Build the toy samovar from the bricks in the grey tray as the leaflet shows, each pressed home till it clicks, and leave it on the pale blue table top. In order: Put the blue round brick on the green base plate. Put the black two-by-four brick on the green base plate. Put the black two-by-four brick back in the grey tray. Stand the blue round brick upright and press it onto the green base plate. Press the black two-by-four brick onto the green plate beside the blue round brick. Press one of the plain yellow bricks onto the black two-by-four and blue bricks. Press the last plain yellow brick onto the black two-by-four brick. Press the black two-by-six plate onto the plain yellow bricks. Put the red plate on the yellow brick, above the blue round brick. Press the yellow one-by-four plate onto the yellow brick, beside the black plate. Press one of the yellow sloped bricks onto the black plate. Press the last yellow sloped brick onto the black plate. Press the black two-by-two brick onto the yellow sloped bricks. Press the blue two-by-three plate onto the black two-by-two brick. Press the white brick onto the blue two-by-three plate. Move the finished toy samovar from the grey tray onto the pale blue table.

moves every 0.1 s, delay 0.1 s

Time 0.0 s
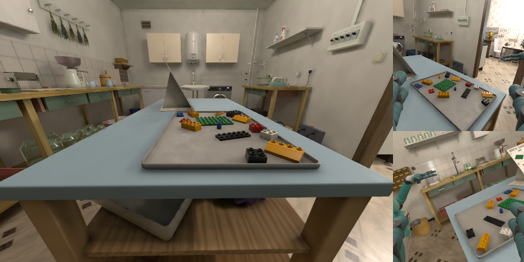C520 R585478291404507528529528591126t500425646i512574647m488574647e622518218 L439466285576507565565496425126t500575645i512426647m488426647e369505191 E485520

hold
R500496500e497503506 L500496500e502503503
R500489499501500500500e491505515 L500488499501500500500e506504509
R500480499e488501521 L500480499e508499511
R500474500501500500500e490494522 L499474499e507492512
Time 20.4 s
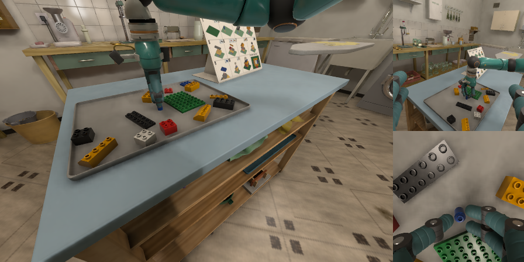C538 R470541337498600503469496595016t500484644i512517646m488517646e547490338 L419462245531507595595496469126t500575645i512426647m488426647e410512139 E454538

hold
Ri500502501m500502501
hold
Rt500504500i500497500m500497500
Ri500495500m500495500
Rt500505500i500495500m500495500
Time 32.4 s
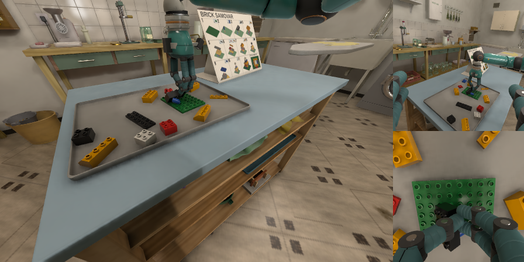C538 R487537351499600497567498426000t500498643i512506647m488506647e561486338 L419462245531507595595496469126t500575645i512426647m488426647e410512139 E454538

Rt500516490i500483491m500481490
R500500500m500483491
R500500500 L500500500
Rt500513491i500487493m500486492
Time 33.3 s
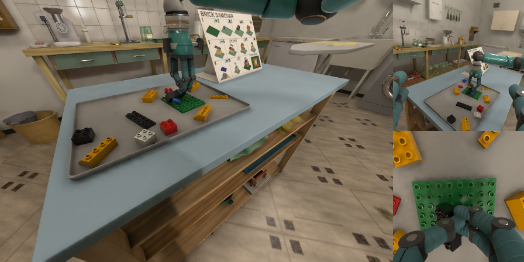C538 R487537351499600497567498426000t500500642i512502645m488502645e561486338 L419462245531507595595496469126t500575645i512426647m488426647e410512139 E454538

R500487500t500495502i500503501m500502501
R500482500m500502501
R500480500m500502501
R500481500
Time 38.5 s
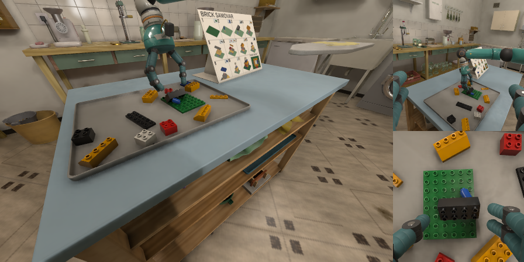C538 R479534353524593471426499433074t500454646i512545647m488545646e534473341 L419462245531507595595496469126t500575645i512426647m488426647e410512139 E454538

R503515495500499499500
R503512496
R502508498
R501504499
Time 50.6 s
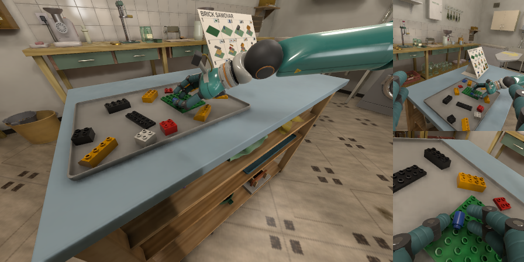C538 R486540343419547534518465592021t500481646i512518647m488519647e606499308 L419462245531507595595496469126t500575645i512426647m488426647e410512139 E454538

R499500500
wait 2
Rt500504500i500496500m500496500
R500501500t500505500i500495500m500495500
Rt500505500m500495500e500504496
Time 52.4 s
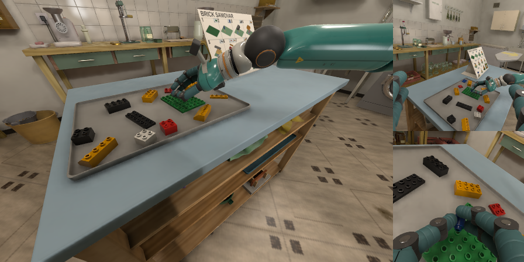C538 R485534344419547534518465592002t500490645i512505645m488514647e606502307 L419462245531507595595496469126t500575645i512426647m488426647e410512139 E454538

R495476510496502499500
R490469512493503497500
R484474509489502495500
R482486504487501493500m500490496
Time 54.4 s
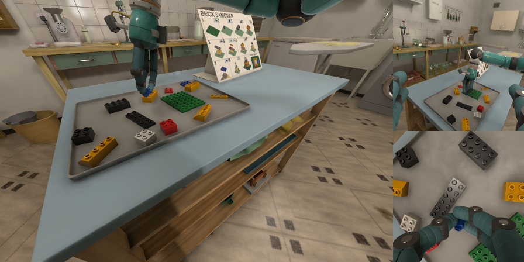C538 R465528331481596482502519598000t500490645i512501644m488513647e550487339 L419462245531507595595496469126t500575645i512426647m488426647e410512139 E454538

R503497497500497483500i500498499m500485494e472485502
R503497500501497483500e473479502
R504498502502497484500i500497499e475479501
R506503504503498484500m500484494e477483500
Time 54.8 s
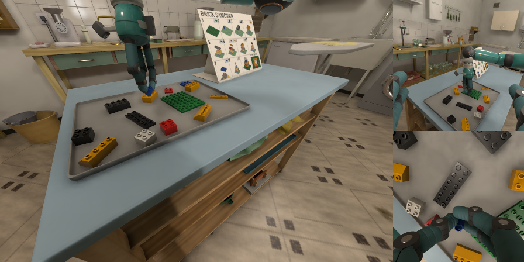C538 R467527329506598481501519598000t500491645i512501644m488513647e538481340 L419462245531507595595496469126t500575645i512426647m488426647e410512139 E454538

R508515504503498485500e480487499
R507526504503499487500e483491498
R506528502502499492500e489496498
R504523500501499497500e496502499
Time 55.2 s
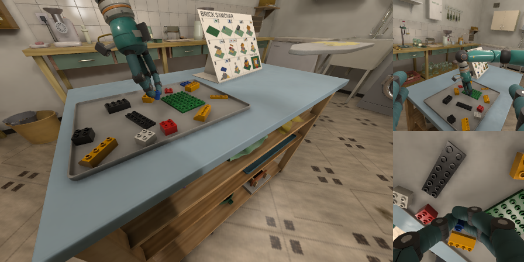C538 R470533331529595485502515599000t500491645i512500644m488513647e529475340 L419462245531507595595496469126t500575645i512426647m488426647e410512139 E454538

R502513500501500499500
R501505500
hold
hold
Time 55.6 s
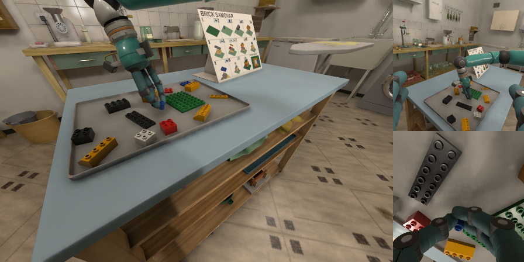C538 R471539331532594487502514599000t500491645i512500644m488513647e528476340 L419462245531507595595496469126t500575645i512426647m488426647e410512139 E454538

R500505500
R500510500
R500510500
R500507500
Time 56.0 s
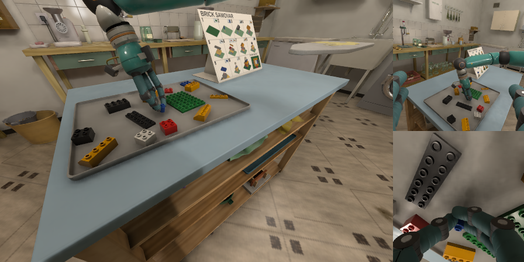C538 R471542331532594486502514599000t500491645i512500644m488513647e528477340 L419462245531507595595496469126t500575645i512426647m488426647e410512139 E454538

hold
hold
Rt500508497m500488495
Rt500503499i500499500m500496499
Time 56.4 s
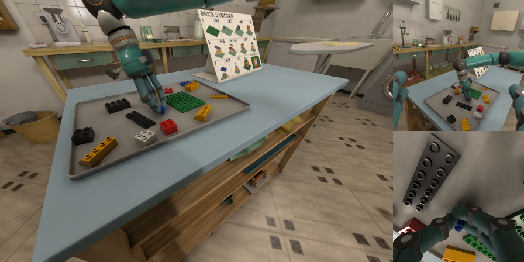C538 R471543331532594486502514599000t500491645i512500644m488513647e528477339 L419462245531507595595496469126t500575645i512426647m488426647e410512139 E454538

Rt500499500i500501500m500501500
Rt500498500i500502500m500502500
Rt500497500i500504500m500503500
Rt500496500i500505500m500504500
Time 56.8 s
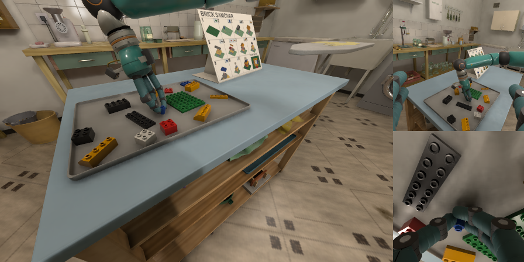C538 R471543331532594486502514599002t500489645i512501644m488515648e528477339 L419462245531507595595496469126t500575645i512426647m488426647e410512139 E454538

Rt500488500i500516502m500510499
Rt500490500i500516502m500506499
Rt500493500i500514502m500503499
Rt500498500
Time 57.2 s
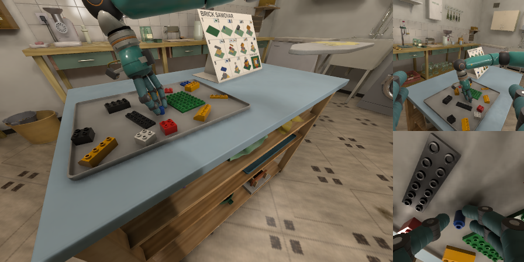C538 R471543331532594486502514599023t500479646i512515645m488522647e528477339 L419462245531507595595496469126t500575645i512426647m488426647e410512139 E454538

Ri500504501m500499500
hold
Ri500503501
hold
Ri500503501
R499498501i500503501
R498494501
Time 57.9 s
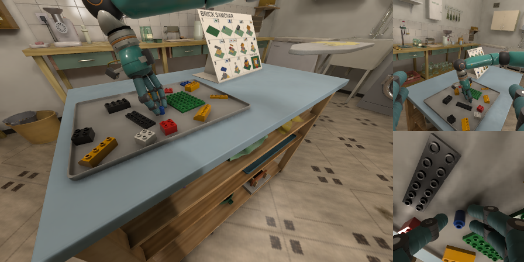C538 R471543331532594487502514599026t500478646i512520646m488521647e528477339 L419462245531507595595496469126t500575645i512426647m488426647e410512139 E454538

R496488501
R495483502i500499500
R494482502e496486501
R495485502e495483501
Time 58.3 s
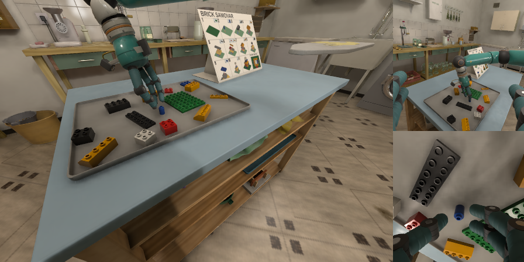C538 R469537332532594487502514599027t500478646i512522647m488521647e527475340 L419462245531507595595496469126t500575645i512426647m488426647e410512139 E454538

R497491501e498489500
Re500496500
hold
hold
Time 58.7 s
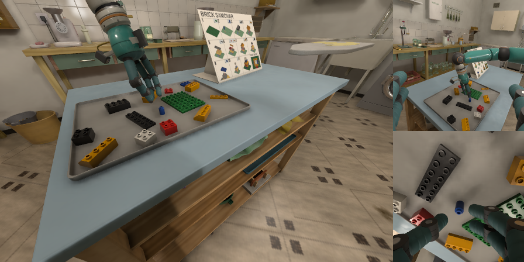C538 R468534332532594487502514599026t500478646i512521647m488521647e525471340 L419462245531507595595496469126t500575645i512426647m488426647e410512139 E454538

R502495499502502504500i500499500
R505492498506505509500t500504499i500497499m500497499
R510496497510510515500t500502500i500498500m500498500
R512501495513513519500t500504499i500496499m500496499
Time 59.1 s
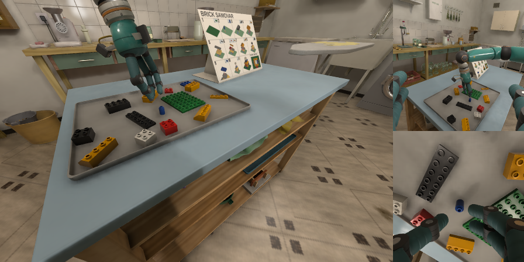C538 R470532332523597491506508600024t500479645i512520646m488520646e530469341 L419462245531507595595496469126t500575645i512426647m488426647e410512139 E454538

R511506495511511516500t500499500i500501500m500501500
R507508496507508511500t500500501i500501500m500500501
R503506499503504506500i500501500m500500501
hold
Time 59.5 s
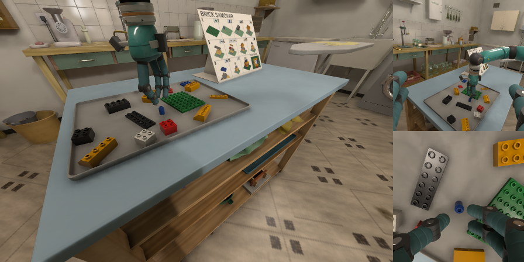C538 R473535330501600503521497598022t500480646i512519646m488520647e545468343 L419462245531507595595496469126t500575645i512426647m488426647e410512139 E454538

R500500500
Rt500500499
R500502500
R501510500
R501519499
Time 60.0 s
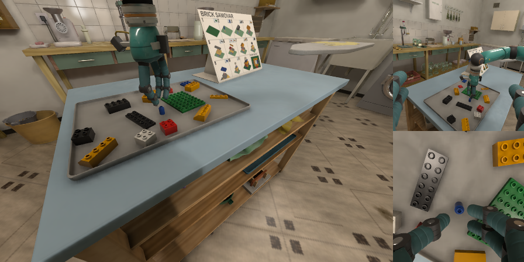C538 R473535330500600503521497598022t500480645i512519646m488519647e547468343 L419462245531507595595496469126t500575645i512426647m488426647e410512139 E454538

R501520499
R500516501
R500509500
hold
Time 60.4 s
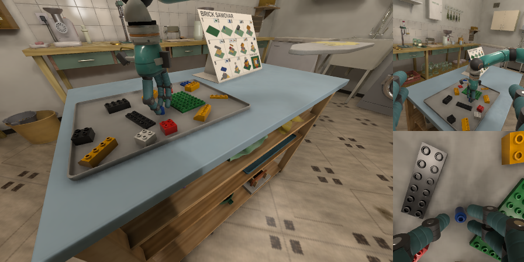C538 R473543330501600503521497598022t500480645i512519646m488519647e546472343 L419462245531507595595496469126t500575645i512426647m488426647e410512139 E454538

hold
hold
Rt500504500i500496500m500494499
hold
Ri500496500
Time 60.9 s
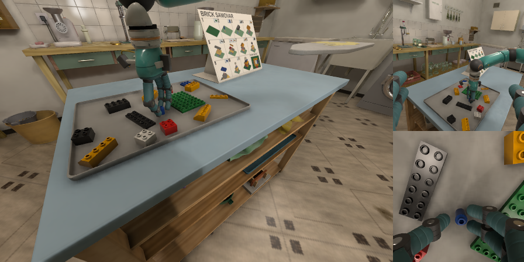C538 R473543330500600503521497598018t500482645i512518646m488517647e546472343 L419462245531507595595496469126t500575645i512426647m488426647e410512139 E454538

Rt500504500i500496500m500495500
Rt500504500i500496500m500496500
Rt500504500i500496500m500496500
Rt500504500i500496500m500495500
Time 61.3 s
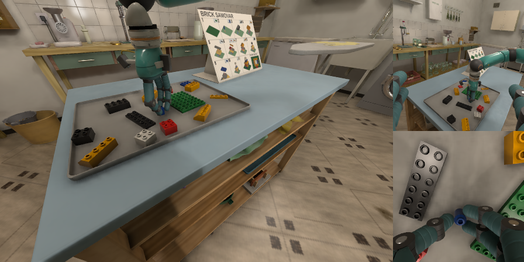C538 R473543330500600503521497598008t500486645i512513646m488511647e546472343 L419462245531507595595496469126t500575645i512426647m488426647e410512139 E454538

Rt500499500i500500501m500495500
Rt500502499i500498499m500498499
Rt500506497i500495498m500496498
Rt500509496i500494497m500496497
Rt500508497i500496498
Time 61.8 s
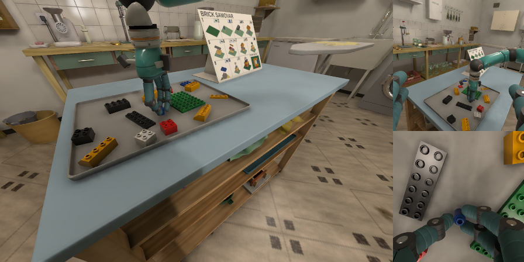C538 R473543330500600503521497598007t500486645i512512646m488509647e546472343 L419462245531507595595496469126t500575645i512426647m488426647e410512139 E454538

R500497502500502501500i500495498
R501491506500507501500m500495498
R503488513500515500500
R505489520501523500500
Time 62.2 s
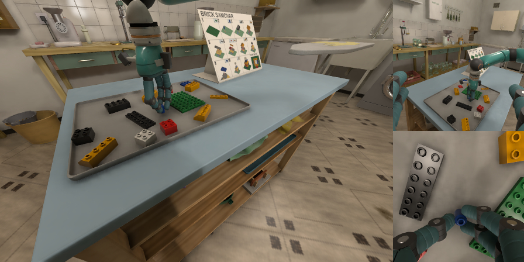C538 R474542331500600503525497597005t500488645i512512646m488509646e547471343 L419462245531507595595496469126t500575645i512426647m488426647e410512139 E454538

R506491525501529500500t500507497
R507492526500531500500i500494498m500494498
R506495523500527500500
R504501517501519500500t500508497
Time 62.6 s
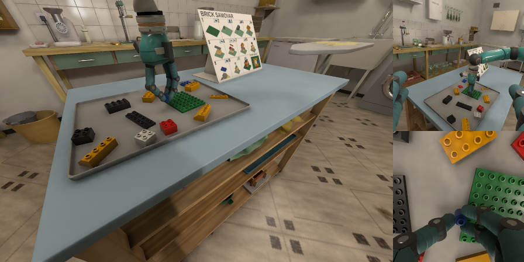C538 R476537341501600503561497579005t500488645i512512646m488509646e550469343 L419462245531507595595496469126t500575645i512426647m488426647e410512139 E454538

R502504509501511500500
hold
Ri500493498
Rt500508497m500493498
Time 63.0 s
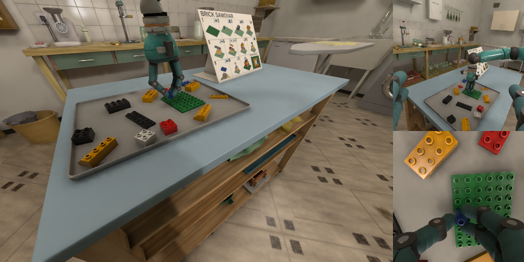C538 R477538346502600503575496566005t500488645i512512646m488509646e551469343 L419462245531507595595496469126t500575645i512426647m488426647e410512139 E454538

Rm500493497
R500502499t500509496i500493497
R500506497502500499500
R500509497
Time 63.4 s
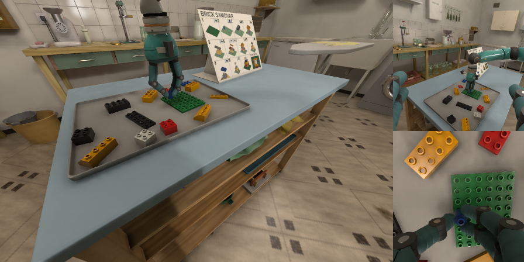C538 R477538345502600503575496566005t500488645i512512646m488509646e551469343 L419462245531507595595496469126t500575645i512426647m488426647e410512139 E454538

R500508498
R500505500
hold
hold
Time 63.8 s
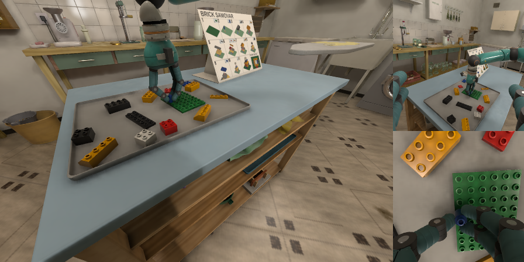C538 R477541344503600505575495566004t500488645i512511646m488508646e550471343 L419462245531507595595496469126t500575645i512426647m488426647e410512139 E454538

hold
R500500501
hold
R500500502499500500500
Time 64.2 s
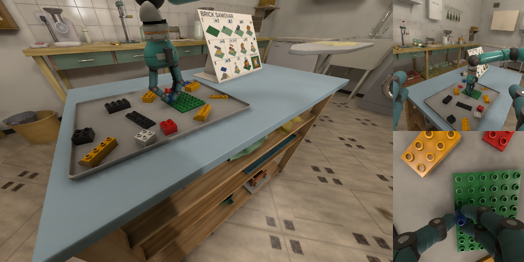C538 R477541345503600505575495566004t500488645i512511646m488508646e550471343 L419462245531507595595496469126t500575645i512426647m488426647e410512139 E454538

R500500502497500500500
R500501502
R500502501
R500502500
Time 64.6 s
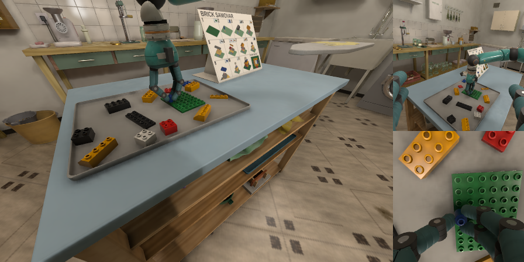C538 R477541345503600502575496566004t500488645i512512646m488508646e550471343 L419462245531507595595496469126t500575645i512426647m488426647e410512139 E454538

hold
hold
R500506500
R501510500
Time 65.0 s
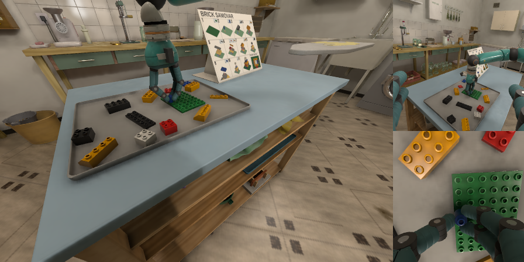C538 R477542345503600502575496566004t500488644i512512646m488508646e550471343 L419462245531507595595496469126t500575645i512426647m488426647e410512139 E454538

R501508500
hold
R501504500
R501501500
hold
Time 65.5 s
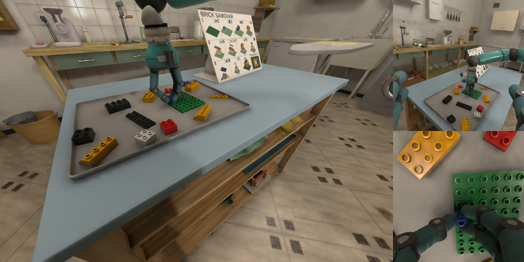C538 R477542345503600502575496566004t500489644i512511646m488508645e550472343 L419462245531507595595496469126t500575645i512426647m488426647e410512139 E454538

R500501500
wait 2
Rt500504499i500497499m500497499
R500500500t500501500i500499500m500499500
Rt500499500i500501500m500501500
R500500500t500497500i500503500m500503500
R500499500t500496500i500504500m500504500
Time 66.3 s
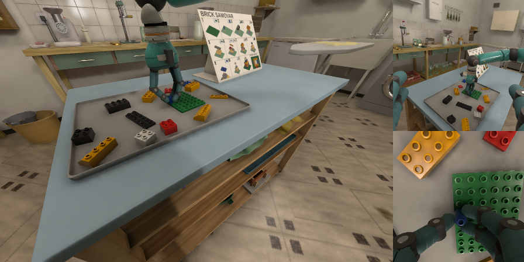C538 R477542345503600502575496566007t500487645i512513646m488510646e550471343 L419462245531507595595496469126t500575645i512426647m488426647e410512139 E454538

R500496500i500504500m500504500
R499487500500501500500i500504500m500504500
R497480499500504500500
R488477498500513501500
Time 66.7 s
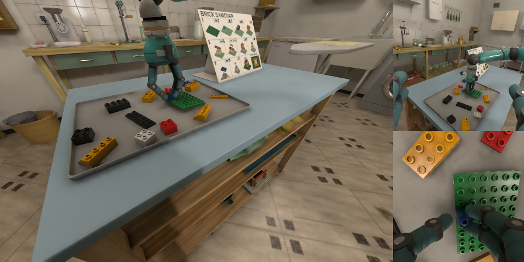C538 R477538345503600502576496565015t500484645i512517646m488514646e550470343 L419462245531507595595496469126t500575645i512426647m488426647e410512139 E454538

R479479496500523501500e481493500
R473486495500529501500e475497499
R471495495500532501500m500500499e473502498
R471499494501533501500i500499500m500499500
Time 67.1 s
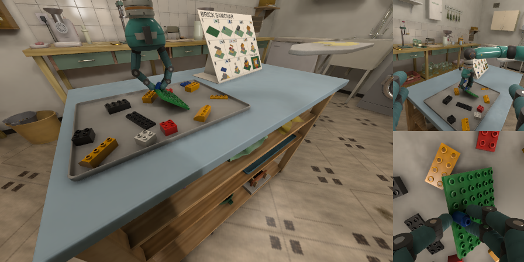C538 R468531343502600501594497535016t500484645i512518646m488515646e544468343 L419462245531507595595496469126t500575645i512426647m488426647e411512139 E454538

R471498494501533501500
R471498494501533501500t500499500m500502501
R472499495501533501500t500498500
R471498495501534502500m500503500
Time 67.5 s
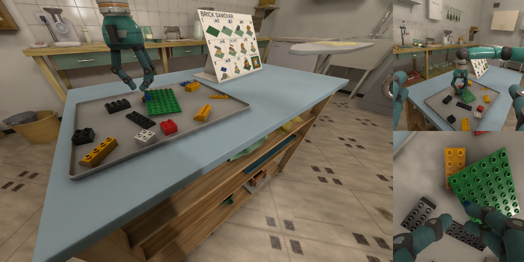C538 R455531341502600500599498487016t500483645i512517646m488515646e531470341 L419462245531507595595496469126t500575645i512426647m488426647e410512139 E454538

R471498495501533502500i500501500m500502500
R472499494501532501500
R473499495501530501500
R480503496501524501500
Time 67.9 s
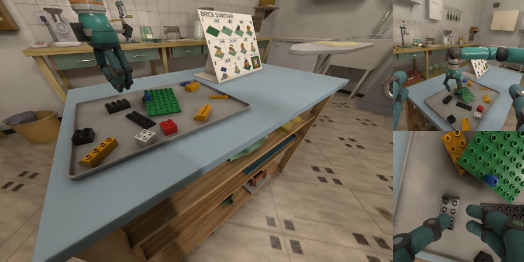C538 R443530338501600500581499442019t500482645i512518646m488517646e520471338 L419462245531507595595496469126t500575645i512426647m488426647e410512139 E454538

R487506498500516501500
R494505499500508501500
hold
hold
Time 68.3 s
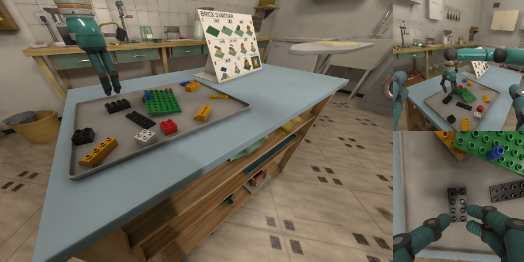C538 R438531338500600500567500426019t500482645i512518646m488517646e514473335 L419462245531507595595496469126t500575645i512426647m488426647e410512139 E454538

hold
R501510501
R502519501500499501500
R502521500
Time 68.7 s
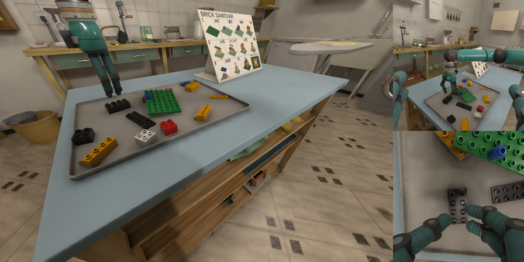C538 R438534338500600500568500426019t500482645i512518646m488517646e514473335 L419462245531507595595496469126t500575645i512426647m488426647e410512139 E454538

R501515500
R500509500
hold
hold
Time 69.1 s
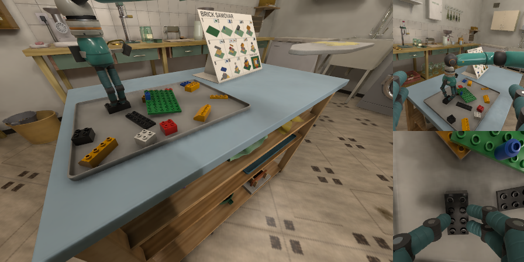C538 R438540338499600500568501427019t500482645i512518646m488517646e515477335 L419462245531507595595496469126t500575645i512426647m488426647e410512139 E454538

hold
Rt500504500i500496500m500496500
hold
Rm500496500
Rt500504500i500496500m500496500
Ri500496500m500496500
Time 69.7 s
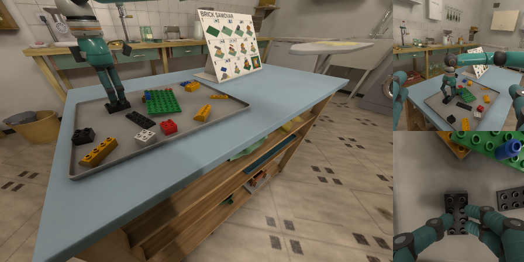C538 R438540338499600500568501427012t500485645i512515646m488514646e515477335 L419462245531507595595496469126t500575645i512426647m488426647e410512139 E454538

Rt500504500i500496500m500495500
Rt500504500i500496500m500501500
Rt500503499i500498499m500497499
Rt500505498i500497499m500495498
Rt500505497i500496498
R501495500t500506497m500494498
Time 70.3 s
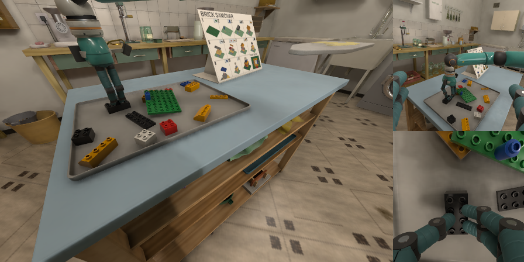C538 R438540338499600500568501427008t500487646i512512646m488512647e515477335 L419462245531507595595496469126t500575645i512426647m488426647e411512139 E454538

R503486501t500507497i500495498
R513480504t500508497i500494498m500494498
R530481507500501500500t500509496m500493497
R543486511t500510496i500493497m500492497
